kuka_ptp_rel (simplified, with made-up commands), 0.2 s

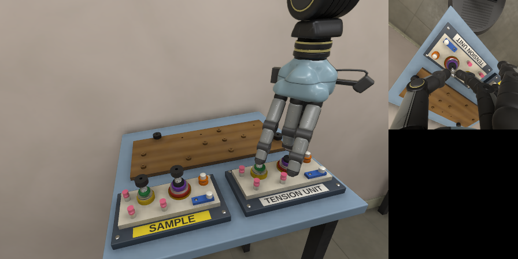R joints 51 16 22 133 -6 34 -122, 445 -221 111, 0 5 -100, -12 99 5, 10, tips 0 -18 176, 30 106 171, 0 15 178, -30 108 170. Torso joints 523. Base. Camera 307 201 382, 64 -59 -50, -71 -70 -8

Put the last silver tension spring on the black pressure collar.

PTP_REL {A1 -0.12, A2 0.29, A3 -0.11, A4 0.05, A5 -0.19, A6 -0.33, A7 0.17}
GRIP(0.0)
